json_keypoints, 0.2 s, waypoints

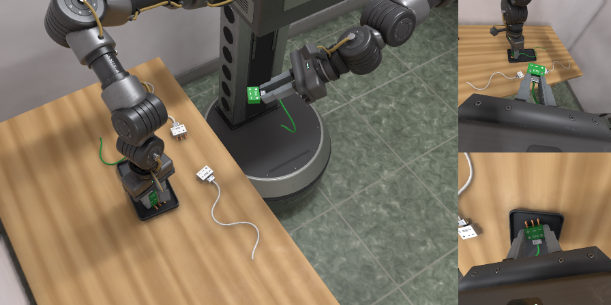R 358 -610 842, 4 3 -100, 21 -98 -2, 35. L 374 -326 1066, -37 -75 -55, -89 45 0, 17. Camera 920 -793 1928, -45 31 -84, 53 85 3
{"right": {"points": [352.7, -612.8, 961.4, 352.0, -582.8, 842.0, 363.6, -636.5, 841.1]}, "left": {"points": [418.7, -236.8, 1132.7, 357.6, -317.9, 1066.3, 390.6, -334.4, 1066.3]}}

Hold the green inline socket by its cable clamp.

{"right": {"points": [352.5, -613.0, 962.7, 350.9, -578.7, 843.3, 364.3, -641.2, 842.3]}, "left": {"points": [418.4, -236.5, 1132.9, 364.9, -321.5, 1066.5, 382.8, -330.5, 1066.6]}}
